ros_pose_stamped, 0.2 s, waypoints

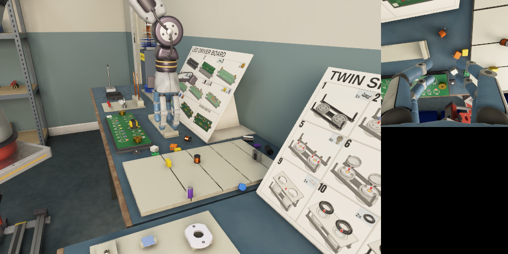R 590 -380 80, 0 5 -100, -78 -62 -3, 45, tips 18 -31 147, 18 31 146, -18 30 147, -18 -31 147. Base. Camera -45 -692 339, 87 32 -37, 35 -94 0
pose: {position: {x: 0.5902, y: -0.3795, z: 0.0800}, orientation: {x: -0.900, y: 0.435, z: 0.012, w: 0.022}}
gripper: {position: 0.0454}
thumb: {thumb_x: 0.0182, thumb_y: -0.0307, thumb_z: 0.1465}
index: {index_x: 0.0184, index_y: 0.0307, index_z: 0.1464}
middle: {middle_x: -0.0184, middle_y: 0.0304, middle_z: 0.1468}
ring: {ring_x: -0.0184, ring_y: -0.0305, ring_z: 0.1466}
base: {forward: 0.0000, left: 0.0000, turn_left: 0.000}

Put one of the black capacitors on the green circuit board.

pose: {position: {x: 0.5877, y: -0.4018, z: 0.0800}, orientation: {x: -0.815, y: 0.577, z: -0.004, w: 0.056}}
gripper: {position: 0.0459}
thumb: {thumb_x: 0.0182, thumb_y: -0.0308, thumb_z: 0.1465}
index: {index_x: 0.0184, index_y: 0.0305, index_z: 0.1464}
middle: {middle_x: -0.0184, middle_y: 0.0302, middle_z: 0.1460}
ring: {ring_x: -0.0184, ring_y: -0.0301, ring_z: 0.1468}
base: {forward: -0.0002, left: -0.0002, turn_left: 0.000}
